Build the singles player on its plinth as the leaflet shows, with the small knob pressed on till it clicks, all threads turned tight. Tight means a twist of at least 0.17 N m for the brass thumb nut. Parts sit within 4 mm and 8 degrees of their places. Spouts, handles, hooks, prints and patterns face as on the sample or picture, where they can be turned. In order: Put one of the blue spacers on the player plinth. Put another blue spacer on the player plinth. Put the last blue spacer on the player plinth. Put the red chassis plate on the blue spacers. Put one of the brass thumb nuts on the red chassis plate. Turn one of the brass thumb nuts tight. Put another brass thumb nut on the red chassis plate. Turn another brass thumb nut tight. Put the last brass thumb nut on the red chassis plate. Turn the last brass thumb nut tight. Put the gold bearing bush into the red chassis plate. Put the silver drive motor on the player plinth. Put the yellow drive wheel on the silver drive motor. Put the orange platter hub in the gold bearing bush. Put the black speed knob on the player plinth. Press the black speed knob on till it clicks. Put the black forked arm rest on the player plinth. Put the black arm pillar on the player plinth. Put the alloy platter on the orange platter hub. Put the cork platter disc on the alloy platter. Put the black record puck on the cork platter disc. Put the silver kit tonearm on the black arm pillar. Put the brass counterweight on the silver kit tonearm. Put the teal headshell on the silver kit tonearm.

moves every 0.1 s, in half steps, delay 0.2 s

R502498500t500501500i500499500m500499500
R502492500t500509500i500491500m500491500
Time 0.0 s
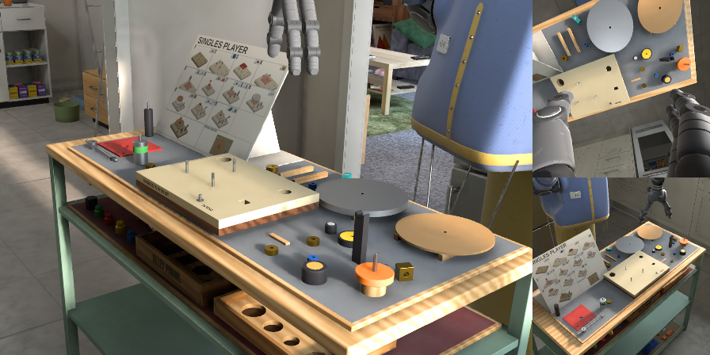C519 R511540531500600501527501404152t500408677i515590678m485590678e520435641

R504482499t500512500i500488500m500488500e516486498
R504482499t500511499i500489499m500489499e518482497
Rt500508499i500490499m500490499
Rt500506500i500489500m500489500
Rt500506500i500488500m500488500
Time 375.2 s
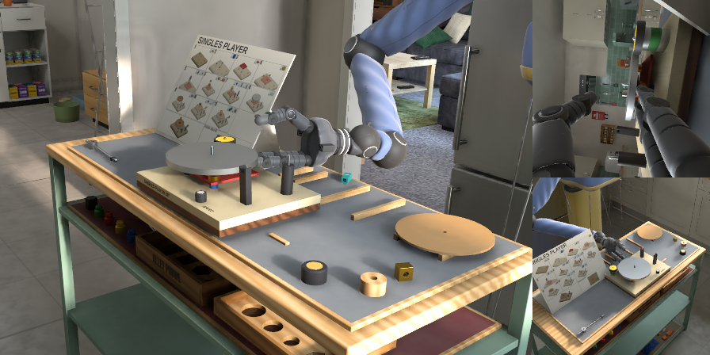C519 R502594577411492455492600498066t500447680i515536692m485535692e574564716

R522498511t500508498e498490510
R532498513t500508498e504492514
R535496515t500505498e519500517
R524496509t500503499e519502515
Re507502507
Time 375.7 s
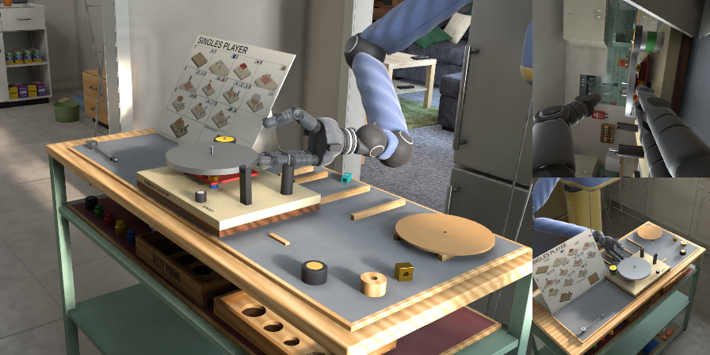C519 R506594579411492455493600498058t500454678i515536692m485535692e575564718

R502498500
hold
hold
hold
Re505498505
Re518506509
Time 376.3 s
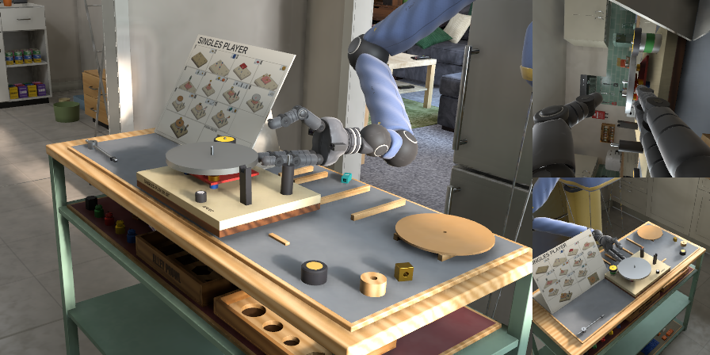C519 R508594580411492455492600498056t500457677i515536692m485535692e577565719

Re528514512
R504498499e530514514
Re530514514
Re532516511
Re534516511
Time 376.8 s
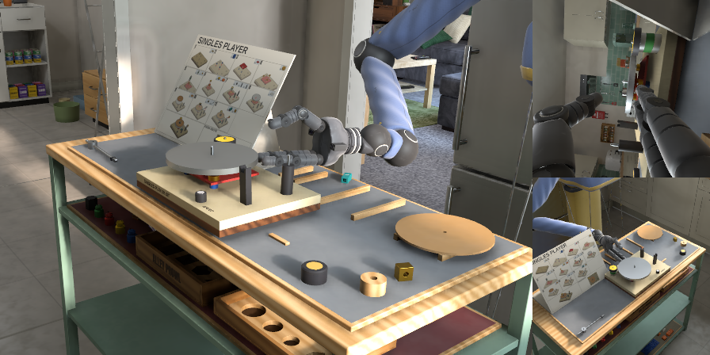C519 R508594580411492455492600498056t500457677i515536692m485535692e583568721

R504496499e534514513
R508476499503498495500e515494518
R512452500506498489500e488466526
R519430491511498478500e465446526
R529420479514496472500e455440521
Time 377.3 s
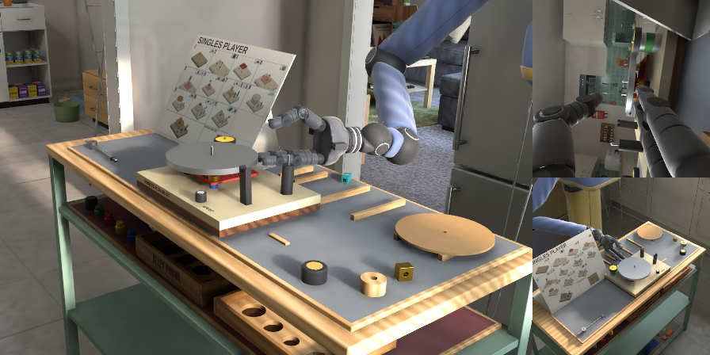C519 R509593580411494455494600498056t500457677i515536692m485535692e591572723

R541430463517492469500e453452507
R547446450517490469500e450464492
R551464439517490469500
R552476433518488471500
R542486447515490477500
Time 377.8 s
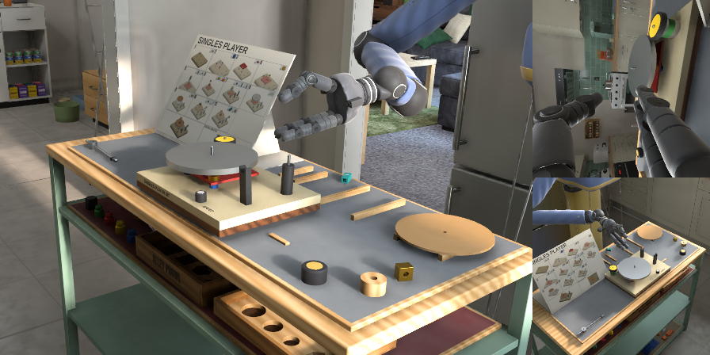C519 R517576573416522451519597512055t500457677i515536692m485535692e581562725

R528492469508494487500
R519496481505494491500
R520496483505494493500
R519496481505496493500
R519496479503496493500
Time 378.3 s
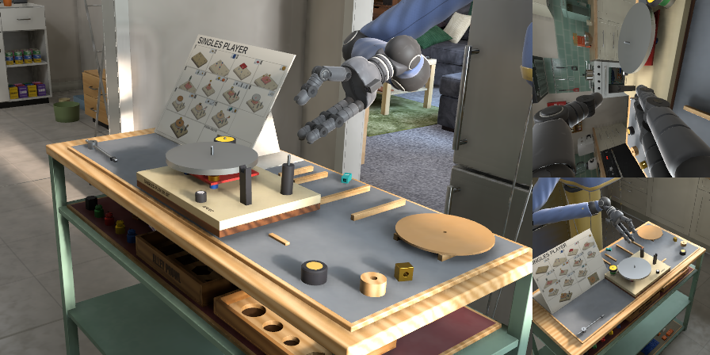C519 R526573561425542449534591525055t500457677i515536692m485535692e572561718

R521496479503496493500
R523496476503496493500e442416505
R521498481505496493500e436404502
R523502480503496493500e441412495
R525504480501494494500e447426486
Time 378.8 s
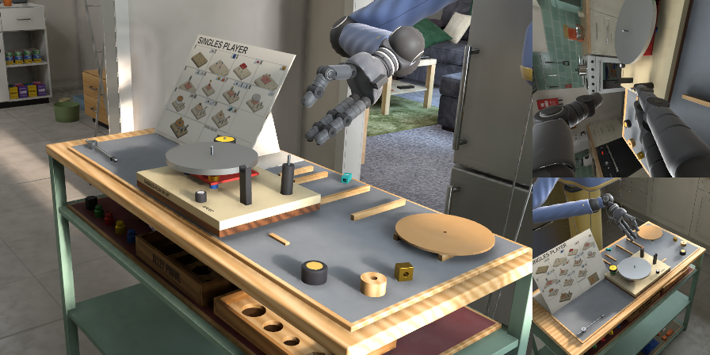C519 R529572556429549449539587529055t500457677i515536692m485535692e561550716

R521504489503496493500e446440480
R510506500505498495500e451442473
R512510498505498493500e449456461
R515510492503498491500e451470447
R511506492505498493500e452478441
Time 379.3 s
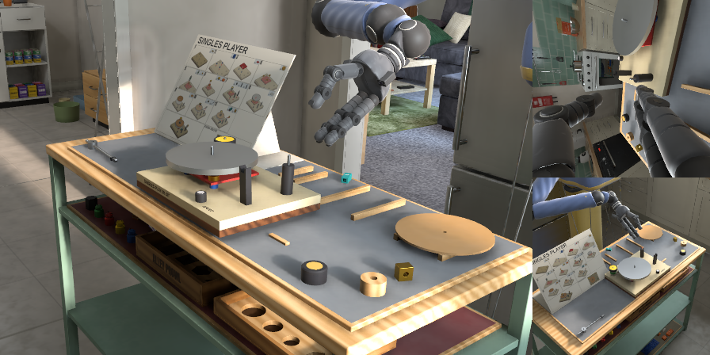C519 R533572552432553449541585533055t500457677i515536692m485535692e547536710

R503498495e456476438
R505498493505500495500e459482444
R509502491505500493500e467484444
R509498491505500493500e469484444
R511498490505500495500e468474448
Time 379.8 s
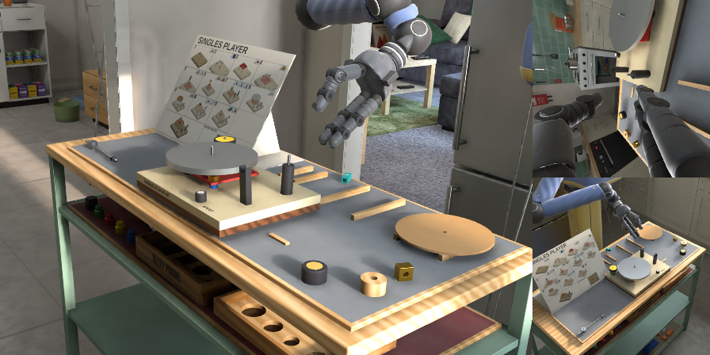C519 R535573551435556449544583535055t500457677i515536692m485535692e536531694

R512498486505498495500e469458454
R512496486505498495500e470446460
R513496490505500495500e470444464
R514494488505500495500e470438464
R516498485505500495500e470434462
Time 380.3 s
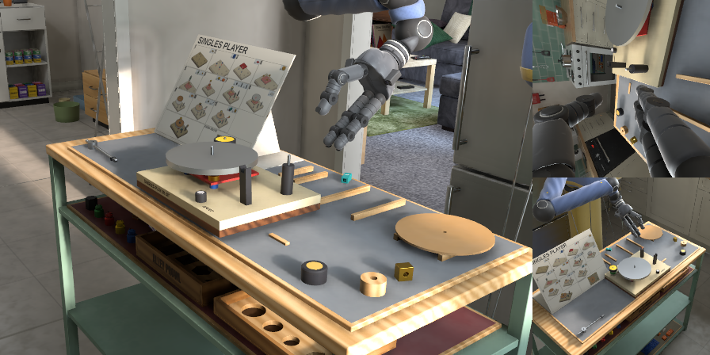C519 R536573548438560449546580538055t500457677i515536692m485535692e527522680

R516498487505500495500e474432462
R515498490505500493500e483440470
R517498489505500493500e488448472
R517498489505500495500e488456472
R515496490505500495500e492464477
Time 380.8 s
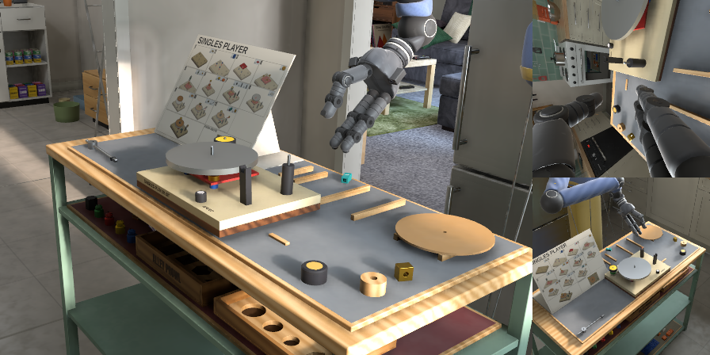C519 R539574545441565452549576542055t500457677i515536692m485535692e519505668

R516498487505500495500e490470477
R516498487505500495500e491472479
R516498487505500495500e493476483
R516500487505500495500e494482487
R516500487505500493500e496480488
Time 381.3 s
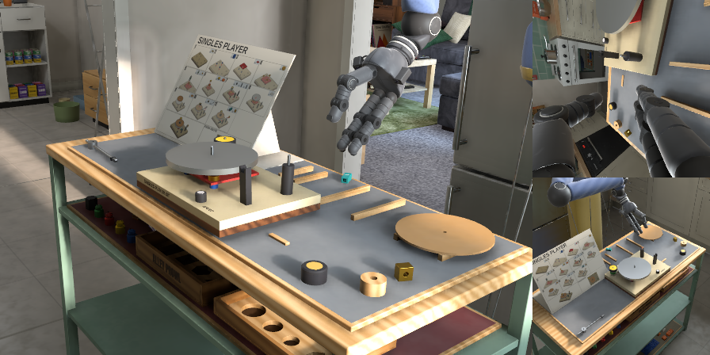C519 R542574543444569454553572545055t500457677i515536692m485535692e516494657

R531506479508500489500e493462457
R546510469514500484500e492442422
R556516457519502479500e494432398
R564526456522506474500e503418386
R570532457524508470500e512408383
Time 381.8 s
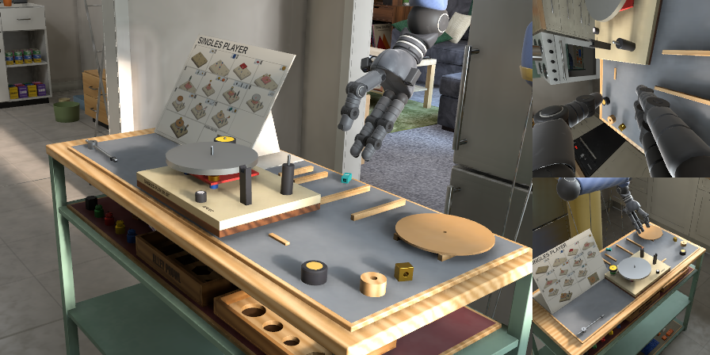C519 R548576538451577459559564550055t500457677i515536692m485535692e513483642

R573536460524508470500e520408392
R571534461522508470500e522442406
R571538461521508468500e515488429
R571540461521508466500
R569540461521508466500
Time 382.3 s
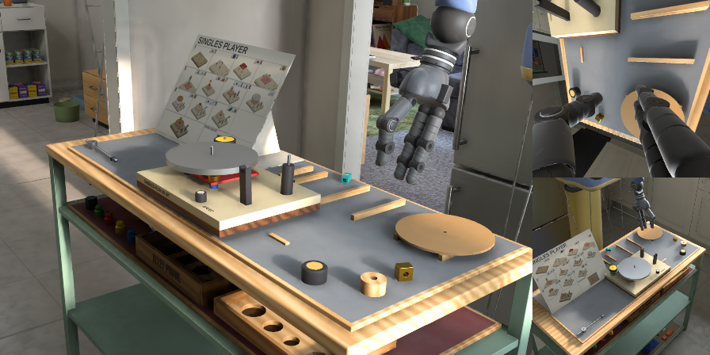C519 R566587527470593480575536556055t500457677i515536692m485535692e518461608

R567538463519508469500
R554530467514506476500
R537520478510504484500
R521508491505502491500
hold
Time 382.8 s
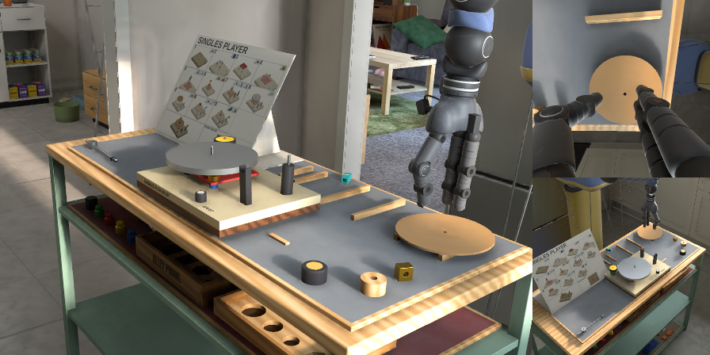C519 R584598518496600499585504553055t500457677i515536692m485535692e521470592

hold
hold
hold
hold
R504500499
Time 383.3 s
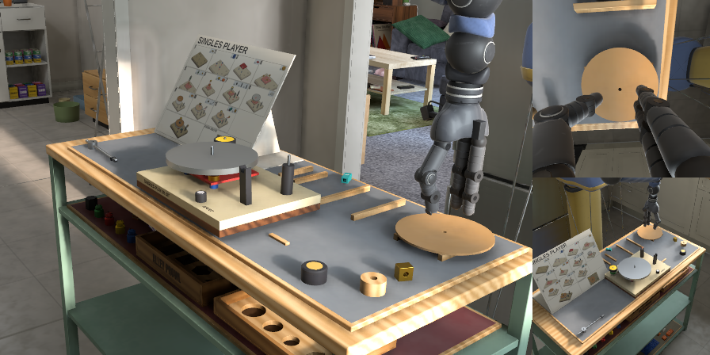C519 R586599516500600501585499553055t500457677i515536692m485535692e521472590

R502500500
hold
R502498500
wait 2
Rt500495501i500506500m500506500
Rt500476502i500523498m500524498
Rt500451496i500555487m500560485
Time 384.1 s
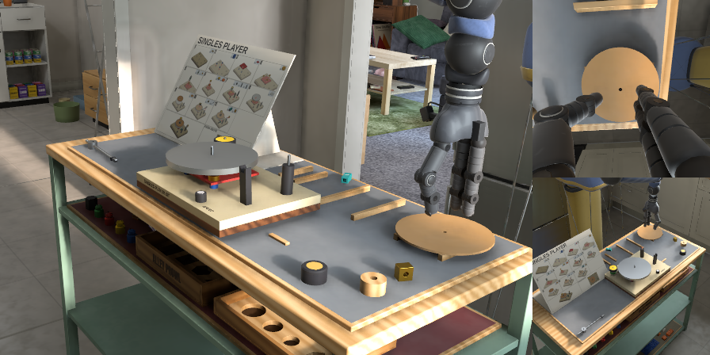C519 R586599516500600501585499553055t500457677i515536692m485535692e521472590

Rt500438484i500572472m500573472
Rt500455483i500560471m500561470
Rt500471483m500533480
Rm500513489
Ri500507493m500507493
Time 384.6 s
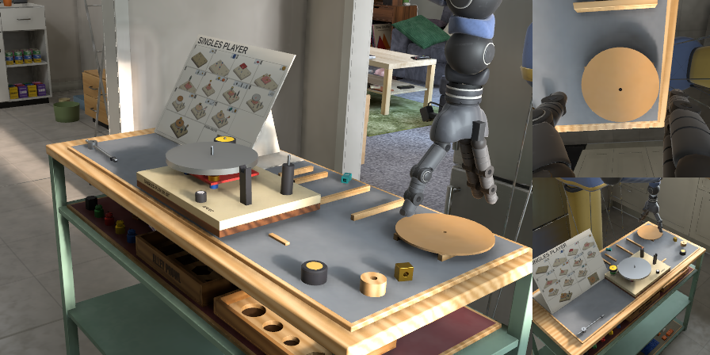C519 R586599516500600501585499553152t500394667i515602674m485603673e521472590

hold
R504504499t500513510i500487508m500488507
R504514499t500514511
R504522501
R502524502e498518502
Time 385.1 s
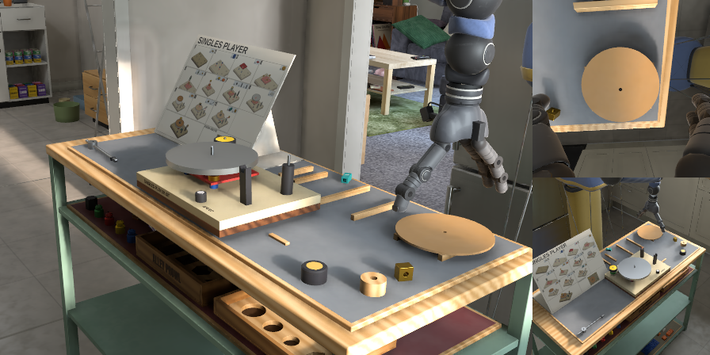C519 R586600516500600501585499553152t500384660i515615663m485615663e521472590

R502524500e498512500
R502522500e498516502
R504516499
hold
hold
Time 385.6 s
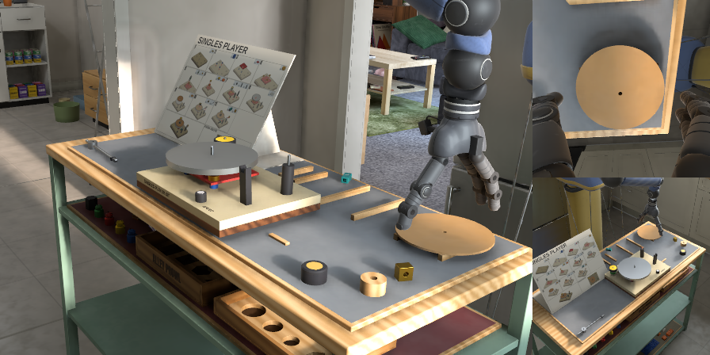C519 R586606516500600501585499553152t500395668i515604670m485604670e521476589

hold
hold
R502498500
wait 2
R500516500500500498500
R496532499499500496500
R496532499
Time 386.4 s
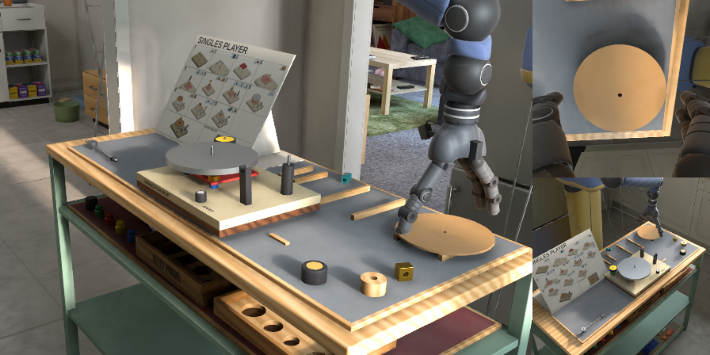C519 R586608517500600501585499553152t500395668i515604670m485604670e521477589

R500522498
R504510499
hold
hold
hold
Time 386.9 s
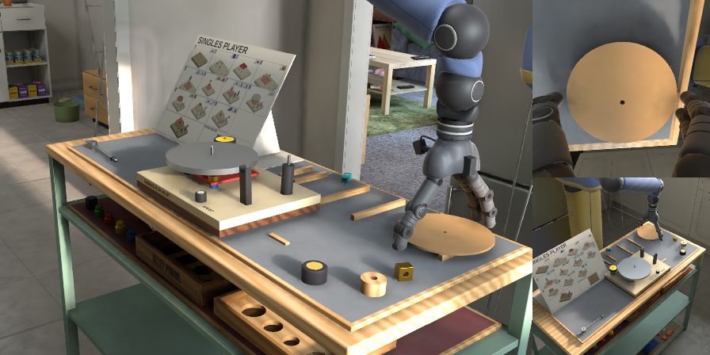C519 R585615516502600501585498553152t500395668i515604670m485604670e521483590

hold
Rt500503503i500495504m500495504
R502498500
Rt500505504i500494504m500494504
Rt500507504i500493504m500493504
Rt500508504i500493504m500493504
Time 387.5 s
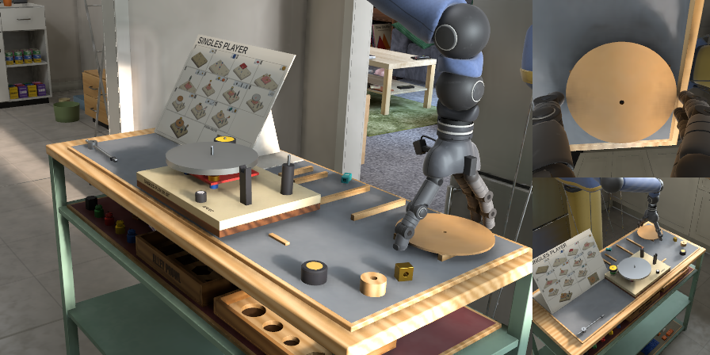C519 R585615516502600501585498553152t500397670i515601672m485601672e521483590

Rt500506503i500493503m500494503
Rt500501501i500498501m500498501
Rt500504501i500496501m500496501
Rt500508503i500494502m500494502
Rt500509504i500493503
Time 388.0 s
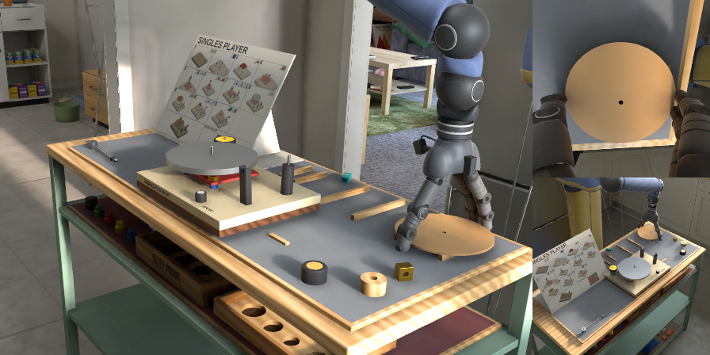C519 R585614516502600501585498553152t500401673i515596675m485595676e521483590

hold
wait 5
R502490500
R502480500
R502476500
R504478499
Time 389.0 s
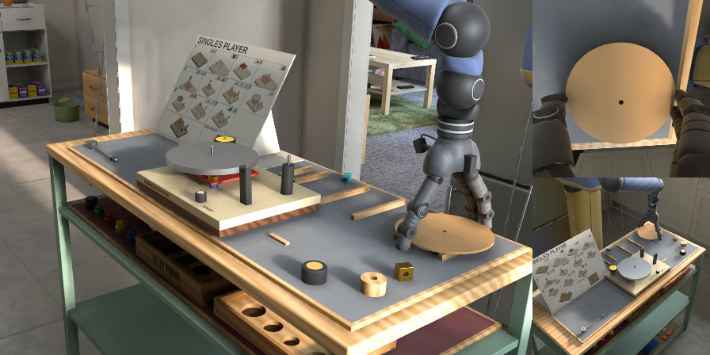C519 R585613516502600501585498553152t500403674i515595676m485595676e521483590

R504486499
hold
hold
R502498500
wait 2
R502482500
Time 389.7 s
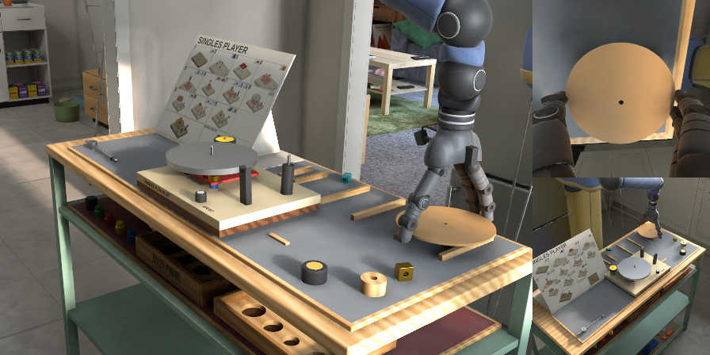C519 R585610516502600501585498553152t500403674i515595676m485595676e520480591

R502462500e498476510
R500442502e498458514
R495426505e495450523
R474422512e491448544
R455432521e489454558
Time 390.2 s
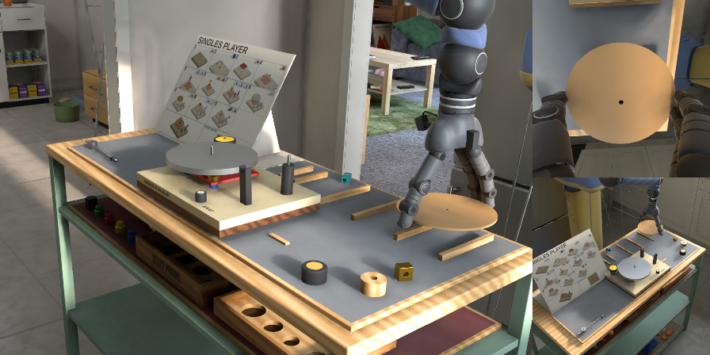C519 R584601517502600501585498553152t500403674i515595676m485595676e520475592

R436452530e485470575
R422466534e485478583
R419482539e487490583
R419484537e488492581
R417486537e492494576
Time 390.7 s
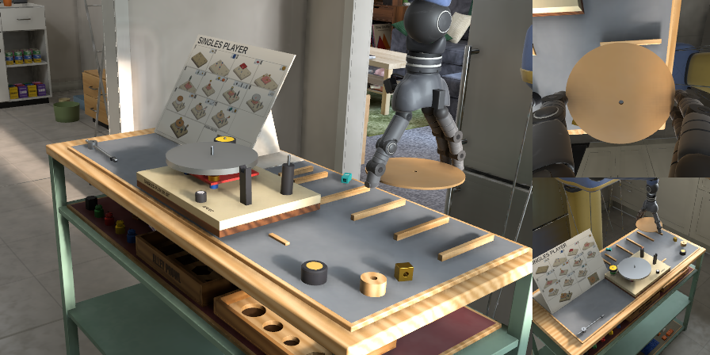C519 R568587524502600501585498553152t500403674i515595676m485595676e517464609

R419486537e495496570
R419488539e497496569
R417486539e498496567
R419486539e500498563
R417486537e501498559
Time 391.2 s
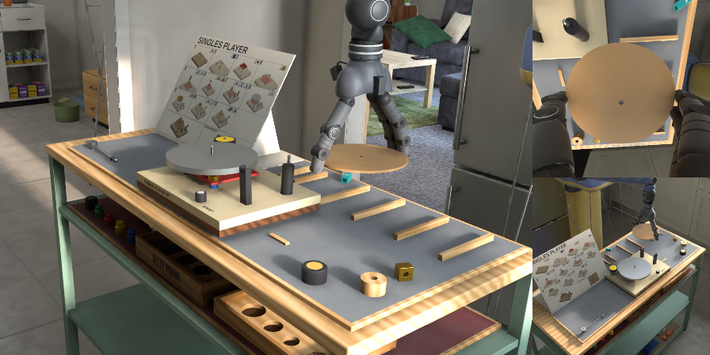C519 R545585535502600501585498553152t500403674i515595676m485595676e515461629

R419488537e502500552
R419486537e503498548
R417486539
R419484537
R419484539
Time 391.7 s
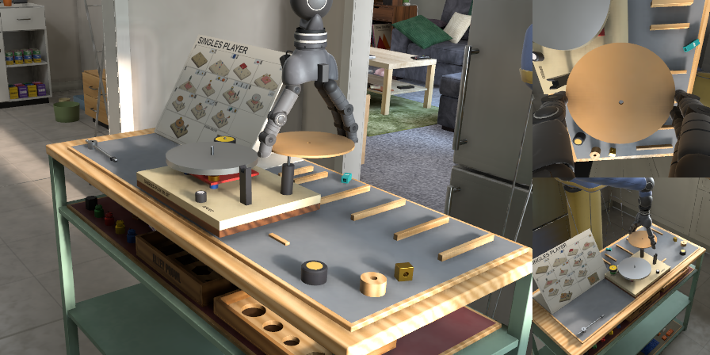C519 R521582545503600501585497553152t500403674i515595676m485595676e516460645

R419486539e504496528
R417486537
R419486537501502504500
R419488539
R421492537
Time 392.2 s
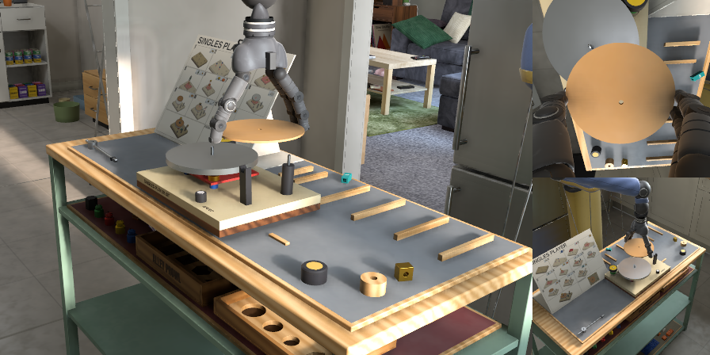C519 R497578556502600501585497553152t500403674i515595676m485595676e517459655

R426506534e500504502
R436522530e497512496
R460534518
R485540510
R499534504
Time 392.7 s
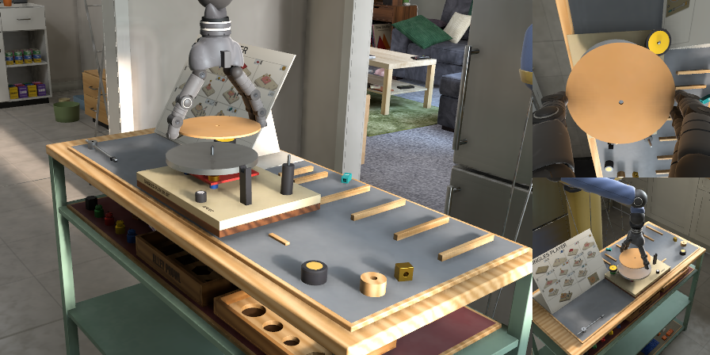C519 R477581565502600501585498552152t500403674i515595676m485595676e517460659

R504520499
R504506497
R504500499
hold
hold
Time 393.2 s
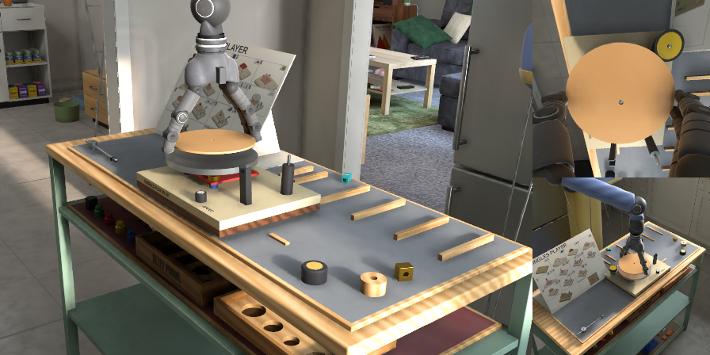C519 R476588565501600501585498552152t500403674i515595676m485595676e517464658

hold
hold
hold
R504494499
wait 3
R502498498502500502500
hold
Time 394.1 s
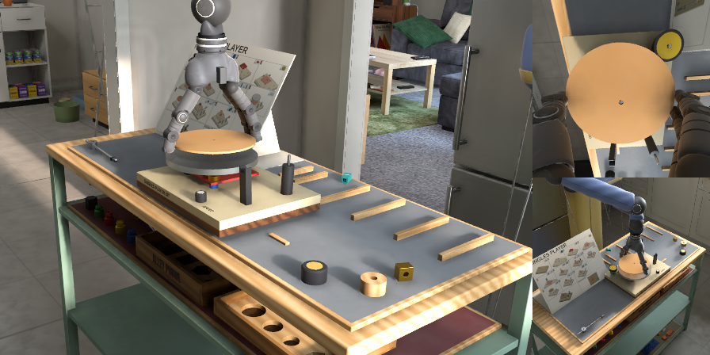C519 R476588565501600501585498552152t500403674i515595676m485595676e517464658

R502498498
R502500500
R504504499
R504510499
R504512499
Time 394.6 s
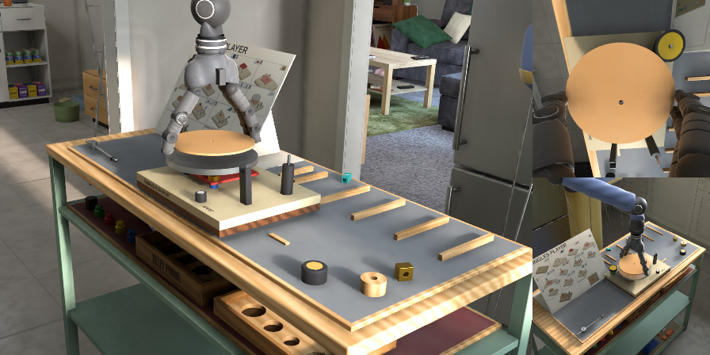C519 R475589565500600502585498552152t500403674i515595676m485595676e517464657

R504510499
Rt500509504i500495502m500493503
hold
hold
hold
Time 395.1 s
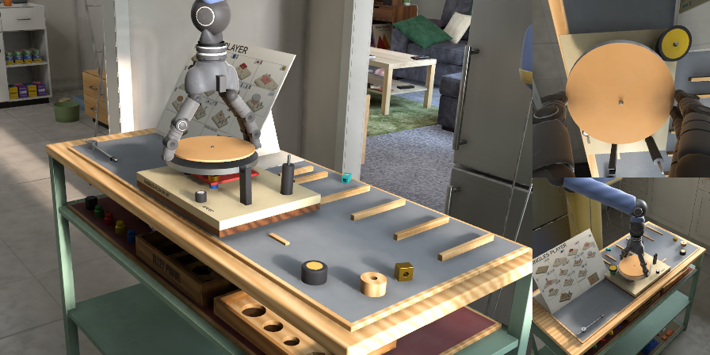C519 R476592565501600502585498552152t500403674i515595676m485594676e516466656

hold
R502498500
R502500500
hold
R504498501
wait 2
Rt500506503i500496502m500495502
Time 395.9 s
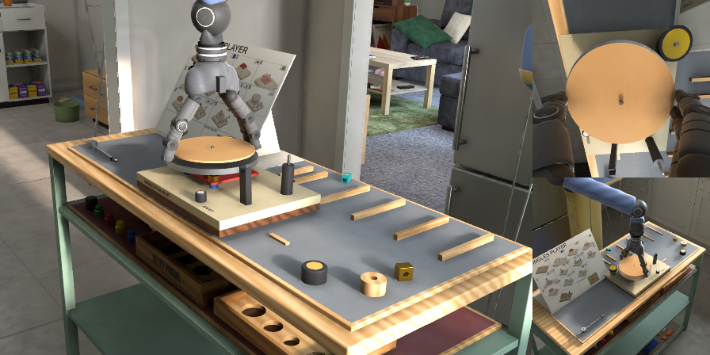C519 R476592565500600502585499552152t500403674i515595676m485594676e516466656

Rt500502501i500499501m500498501
Rt500499500i500501500m500501500
Rt500498499i500502499m500502499
Rt500497498i500503498m500503498
Rt500496497i500505496m500505496
Rt500494495i500507495m500507495
Rt500496497
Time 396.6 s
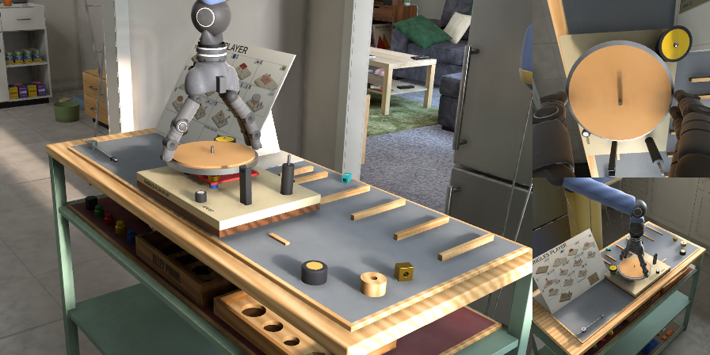C519 R476592565501600502585498552152t500400672i515597675m485596675e516466657

Ri500503498
hold
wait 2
R502494500
R502486500
R504478499
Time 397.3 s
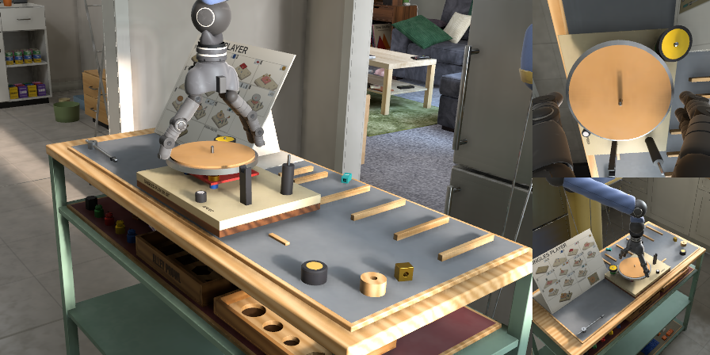C519 R476592565501600502585498552152t500395668i515603670m485603670e516466657

R504482499
hold
hold
hold
R504478499t500510506i500491505m500493505
R504458499t500514508i500487507m500489507e501482496
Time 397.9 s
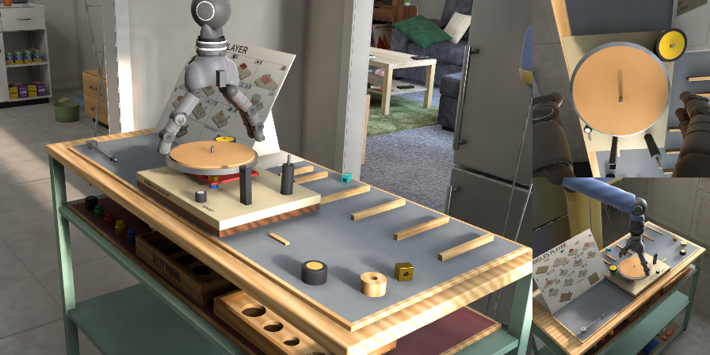C519 R476589565500600502585499552152t500395668i515603670m485603670e516465657

R507448493t500513507i500488507m500489507e503474493
R510446486t500509503i500490504m500488504
R517458477t500506501i500491502m500488502
R521466464t500504500i500487500m500489500
R526482456t500503500i500488500m500488500
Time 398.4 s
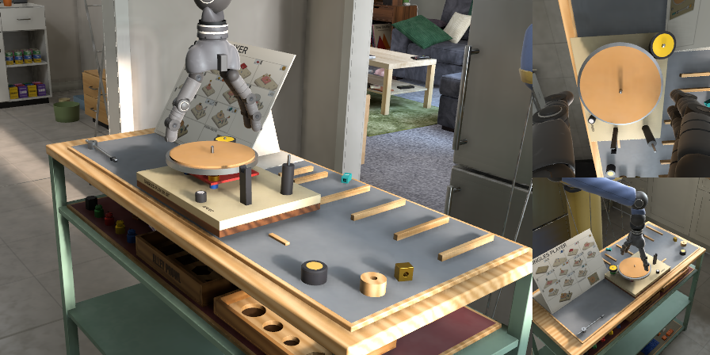C519 R476580564500600502585499552152t500409676i515590678m485591677e517460657

R527490451t500507500i500489500m500488500
R529498453t500510500i500489500m500488500
R529502455t500510500i500489500m500488500
R527504455t500509500i500489500m500488500
R527504453t500508500i500489500m500488500e497500454
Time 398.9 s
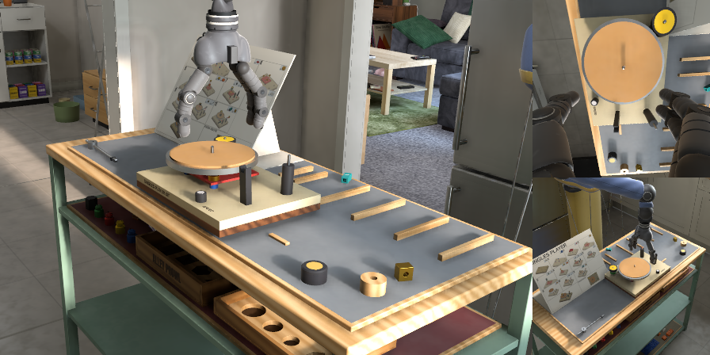C519 R482576552500600502585499552129t500420677i515571678m485571678e516458649

R527504453t500508500i500488500m500488500e497502456
R529504453t500509500i500488500m500488500
R529506453t500510500i500488500m500488500
R529504451t500510500i500488500m500488500
R527504453t500510500i500488500m500488500
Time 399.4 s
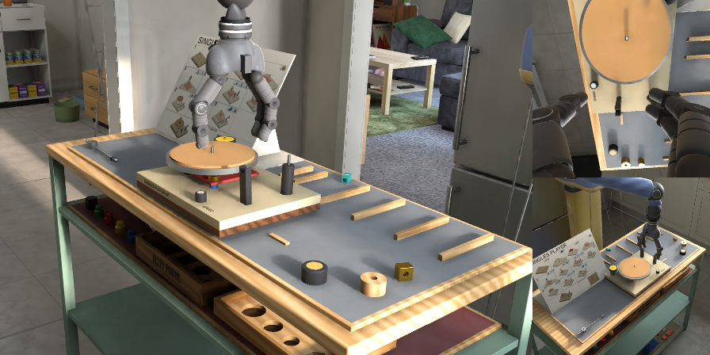C519 R489578540500600502586498552097t500433677i515553678m485552678e516458638

R527504455t500510500i500488500m500489500
R527504453t500510500i500495500m500495500
R527504451t500511500i500495500m500496500
R527504453t500512500e503502455
R529504455t500512500
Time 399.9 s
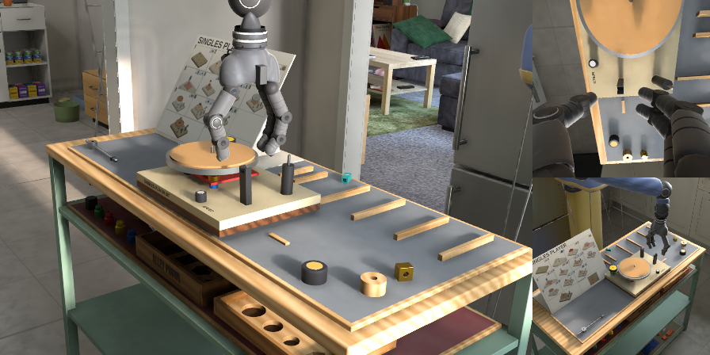C519 R496580527500600502585498552065t500449677i515537678m485536678e516460627

R529504455t500507499i500493499m500493499
R527504453498498500500i500499500m500499500
R525504454t500502500i500501500m500501500
R527506455
R527506455
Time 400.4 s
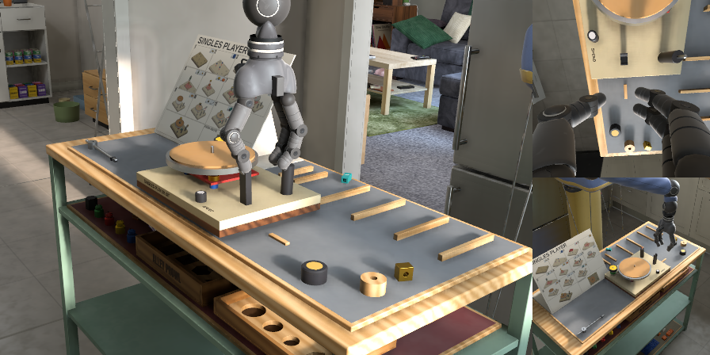C519 R503582514500600502585499552046t500463676i515531678m485531678e517461615

R529504453
R529502453
R529504453
R527506455e511506454
R527506453
